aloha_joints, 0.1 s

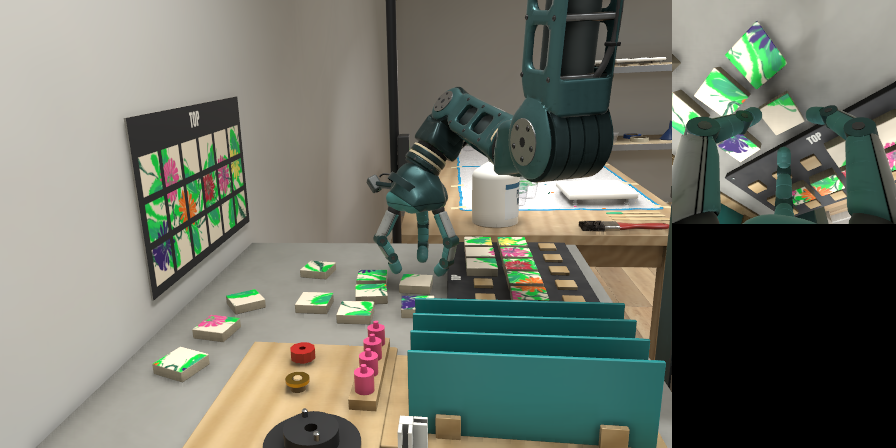R joints 66 -3 102 40 -98 95, 257 -231 46, -1 -1 -100, -90 -43 1, 61, tips 0 -38 152, 33 19 153, -34 20 153. Torso joints 838. Base. Camera 208 659 366, 19 -94 -27, -98 -19 -5
[1.156, -0.046, 1.782, 0.696, -1.712, 1.656, 0.41, 0.000, -0.038, 0.152, 0.033, 0.019, 0.153, -0.034, 0.020, 0.153, 0.838, 0.000, 0.000, 0.000]

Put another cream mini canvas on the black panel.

[1.149, -0.026, 1.744, 0.705, -1.704, 1.641, 0.41, 0.000, -0.038, 0.152, 0.033, 0.019, 0.153, -0.034, 0.019, 0.153, 0.838, 0.000, 0.000, 0.000]
